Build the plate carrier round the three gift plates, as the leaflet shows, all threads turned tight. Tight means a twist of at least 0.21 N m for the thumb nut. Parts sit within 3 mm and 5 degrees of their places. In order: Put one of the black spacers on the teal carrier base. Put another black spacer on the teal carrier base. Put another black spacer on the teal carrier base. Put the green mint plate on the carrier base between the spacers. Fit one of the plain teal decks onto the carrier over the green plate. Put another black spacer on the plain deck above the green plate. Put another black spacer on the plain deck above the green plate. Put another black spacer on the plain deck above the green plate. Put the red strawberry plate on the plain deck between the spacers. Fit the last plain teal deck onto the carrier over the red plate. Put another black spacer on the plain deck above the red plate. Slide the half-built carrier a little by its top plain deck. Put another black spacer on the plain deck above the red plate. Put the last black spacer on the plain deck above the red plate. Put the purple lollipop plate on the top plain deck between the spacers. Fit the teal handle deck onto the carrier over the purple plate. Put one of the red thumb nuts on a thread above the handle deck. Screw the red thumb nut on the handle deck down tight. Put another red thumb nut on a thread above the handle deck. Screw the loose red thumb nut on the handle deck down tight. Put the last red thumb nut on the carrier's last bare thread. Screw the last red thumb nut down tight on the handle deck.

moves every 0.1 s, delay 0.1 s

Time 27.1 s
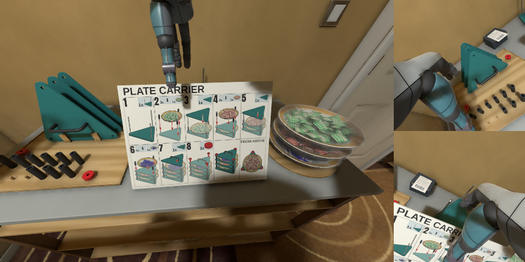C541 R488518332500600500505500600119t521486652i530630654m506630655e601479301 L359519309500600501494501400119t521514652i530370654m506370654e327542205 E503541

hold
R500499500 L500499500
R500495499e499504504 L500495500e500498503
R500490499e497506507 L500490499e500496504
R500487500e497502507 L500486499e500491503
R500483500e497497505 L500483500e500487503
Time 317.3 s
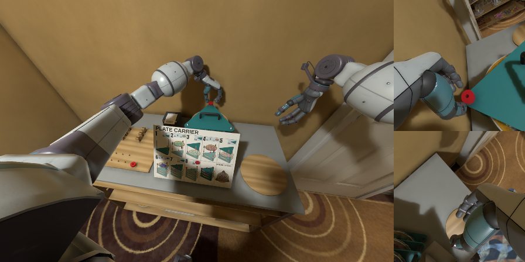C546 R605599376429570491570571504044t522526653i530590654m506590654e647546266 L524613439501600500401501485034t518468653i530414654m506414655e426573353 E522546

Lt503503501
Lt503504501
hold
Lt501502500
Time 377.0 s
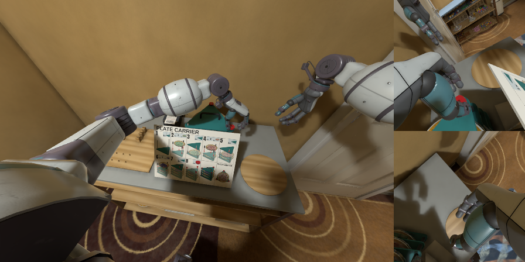C545 R605598376429570491570571505044t522526653i530590654m506590654e648546267 L551614378501600499400501503040t526475654i530414654m506414654e420583349 E522546

L501500512t493490498
L489500508t497488498
L487499503t500491498
L492499500t502499500
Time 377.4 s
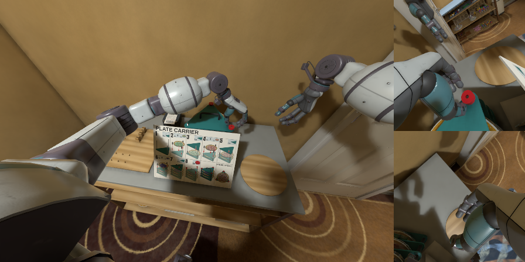C546 R605599376429570491570571504044t522526653i530590654m506590654e647546266 L549614382501600499400501503034t518468652i530414654m506414654e419583348 E522546

Lt503503501
Lt503504501
Lt502503501
hold
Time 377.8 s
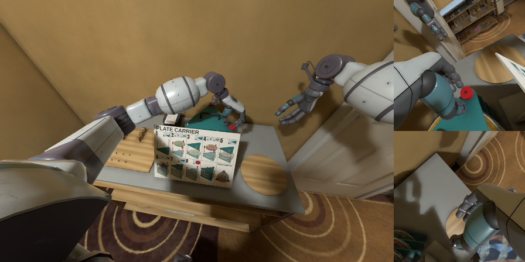C545 R605599376429570491570571505044t522526653i530590654m506590654e648546266 L548614383501600499400501503034t520468653i530414654m506414654e418583348 E522546

L497500501
L487500504
L485500504501500501500
L495500498
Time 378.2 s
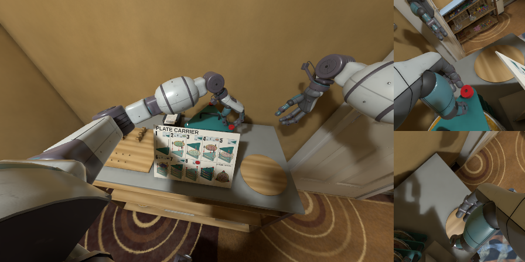C545 R605599376429570491570571505044t522526653i530590654m506590654e647546266 L546614383501600500400501503036t521470653i530414654m506414654e416583348 E522546

L503501491
L504501486i500506499
L501500484500500500500i500506500
L498500484e494498498
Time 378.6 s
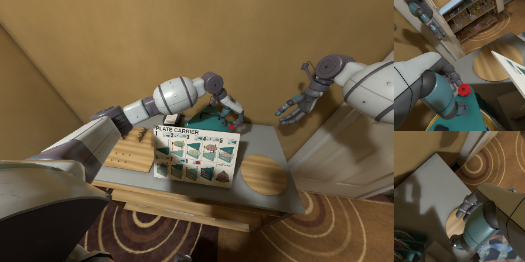C546 R605599376429570491570571504044t522526653i530590654m506590654e647546266 L545614381500600500400500503037t521470653i530411655m506414654e415583347 E522546

L497500485i500506499
L499499486
L498501485m500503499
L494501486i500498500
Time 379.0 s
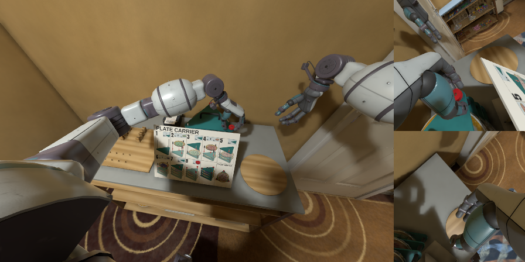C545 R605599376429570491570571504044t522526653i530590654m506590654e648546266 L546614375500600501400500502036t521470653i530417654m506410655e413583347 E522546

L495500490m500505499
L507500499i500497501m500506499
L518500506m500506498
L524500509m500503499
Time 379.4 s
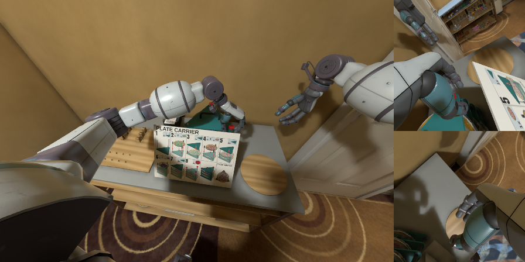C545 R605599376429570491570571505044t522526653i530590654m506590654e648546266 L546614371500600501400500503036t521470653i530415654m506413655e413583346 E522546

L520500510m500499500
L506500510m500498501
L495500511
L495500514t494495499
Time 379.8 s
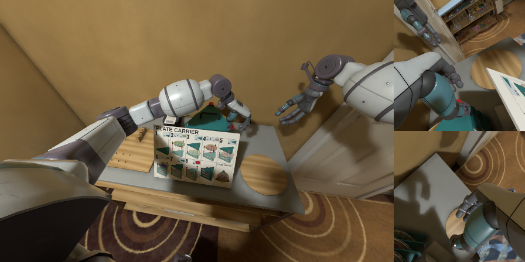C545 R605599376429570491570571504044t522526653i530590654m506590654e647546266 L552614375500600500400500503040t526474654i530414655m506415654e420584348 E522546

L500500516t493495499
L506501516t492493499
L505501513t492490498
L495500509t495488498
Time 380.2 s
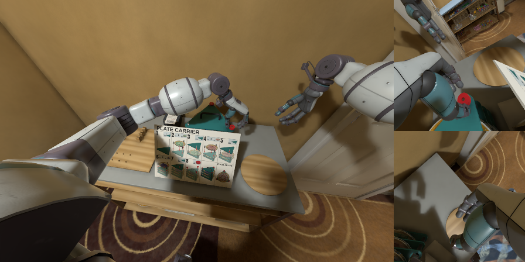C545 R605599376429570491570571505044t522526653i530590654m506590654e648546266 L552614381500600500400500502043t522477654i530414655m506414655e422583349 E522546

L487499505t499490498
L489499502t501495499
Lt503502501
Lt503504501
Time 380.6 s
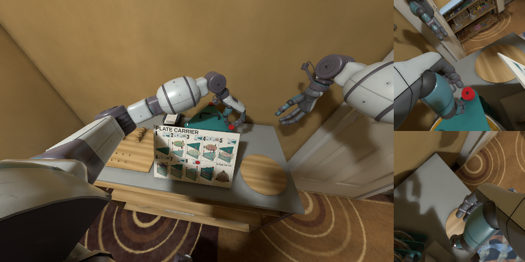C545 R605599376429570491570571505044t522526653i530590654m506590654e648546266 L548614383500600500400500503031t518465652i530414655m506414655e419583348 E522546

Lt503504501
hold
L499500500
L491499502
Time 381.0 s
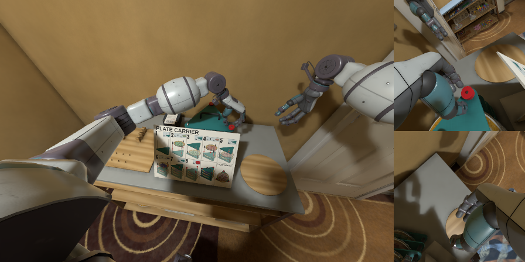C546 R605599376429570491570571504044t522526653i530590654m506590654e647546266 L548614383500600500400500503035t521469653i530414655m506414655e419583348 E522546

L483499504499500500500t500501500
L488500500
L500501494i500503499e497498501
L505501488i500507499
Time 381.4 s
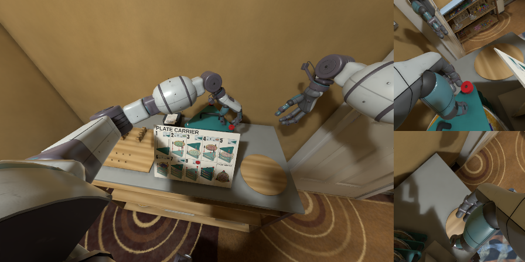C545 R605599376429570491570571505044t522526653i530590654m506590654e648546266 L544614384501600500400501502038t521470653i529408656m506414655e415583347 E522546

L503501484i501507499
L499500484i501507499
L497500485
L498500485i500506499
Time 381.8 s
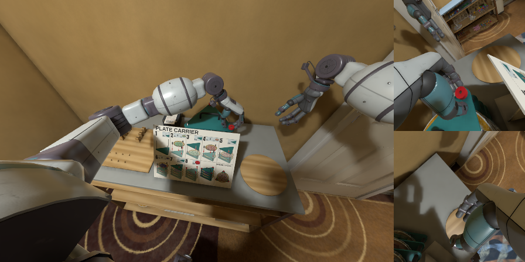C545 R605599376429570491570571505044t522526653i530590654m506590654e647546266 L545614378500600500400500502037t521470653i530412655m506414655e414582347 E522546

L499500485
L496500485i500500499
L493500487i500497500m501505498
L501500495m501506498
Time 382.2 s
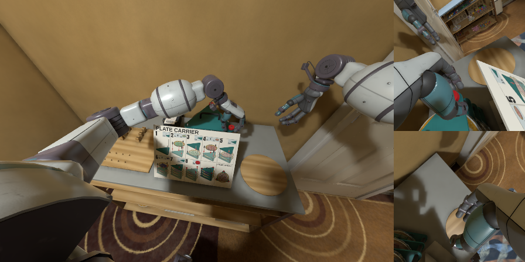C546 R605599376429570491570571504044t522526653i530590654m506590654e647546266 L545614372500600500400500503036t521470653i530417654m505410656e412583346 E522546

L513500504
L521500509m500505498
L523501510m500501500
L514500509m499498501
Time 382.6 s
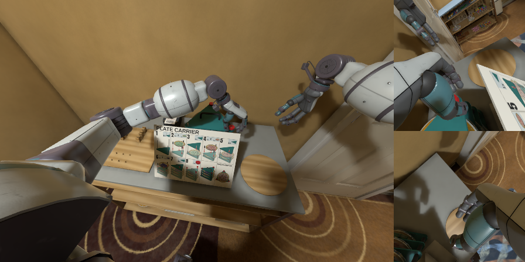C545 R605598376429570491570571505044t522526653i530590654m506590654e648546266 L549614372500600499400500503035t521470653i530415654m506416653e417584347 E522546

L500499509
L490500508t496494499
L486501506t494494499
L490501513t494495499
